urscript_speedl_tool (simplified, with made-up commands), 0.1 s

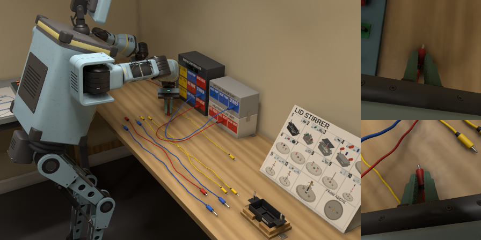R -57 954 1901, -1 79 -61, -100 0 1, 12. L -275 953 2509, -24 79 56, 91 -1 41, 13. Base. Camera 970, 0 47 88, 100 0 0

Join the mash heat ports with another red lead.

right: speedl(in_tool([0.020, 0.001, -0.124, 0.00, 0.00, 0.00]), a=5)
right: rq_move(254)
left: speedl(in_tool([0.046, -0.007, -0.091, 0.00, 0.00, 0.00]), a=5)
left: rq_move(254)
set_base([0.000, 0.000, 0.00])
